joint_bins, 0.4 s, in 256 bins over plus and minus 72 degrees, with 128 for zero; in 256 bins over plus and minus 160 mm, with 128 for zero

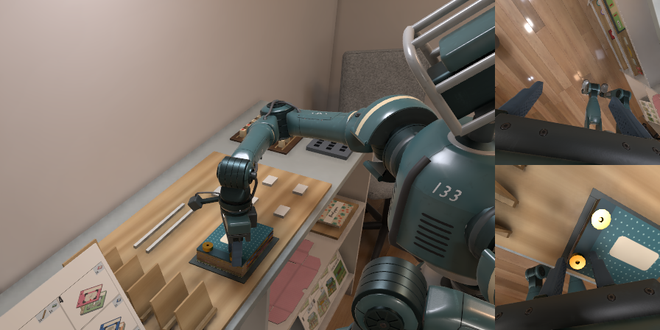R joints 64 60 -71 120 -102 93 63, 382 -246 66, 0 0 -100, -9 -100 0, 39. L joints 140 67 -123 109 -69 97 -142, 393 339 265, 0 0 -100, 0 -100 0, 110. Torso joints 355. Base. Camera 633 662 827, -25 -83 -49, -96 28 2

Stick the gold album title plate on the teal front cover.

131 135 132 131 135 131 120 108 128 128 128 128 128 128 128 255 128 128 128 128
